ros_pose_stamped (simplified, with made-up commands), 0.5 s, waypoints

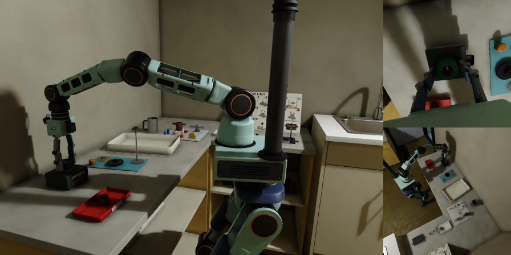R 700 1 92, 0 0 -100, -6 -100 0, 68. Camera 81 944 494, 11 -96 -24, -99 -12 1
pose: {position: {x: 0.6996, y: 0.0008, z: 0.0923}, orientation: {x: -1.000, y: 0.029, z: 0.002, w: 0.001}}
gripper: {position: 0.0682}

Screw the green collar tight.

pose: {position: {x: 0.6998, y: -0.0002, z: 0.0942}, orientation: {x: -0.981, y: -0.193, z: 0.002, w: 0.000}}
